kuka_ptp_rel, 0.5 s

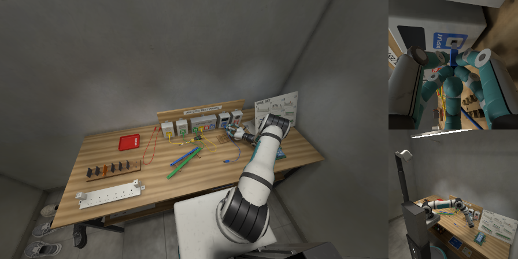R joints 46 75 80 95 75 73, 660 -266 57, 82 54 -20, -51 53 -67, 19, tips 0 -23 147, 19 -7 147, 7 6 144, 12 -17 94, -6 -4 143. Torso joints 784. Base. Head -14 49. Camera 18 165 878, 64 -16 -75, -24 -97 0

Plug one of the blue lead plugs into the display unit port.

PTP_REL {A1 -0.53, A2 0.51, A3 -1.50, A4 0.20, A5 -0.33, A6 1.00}
GRIP(16.7)
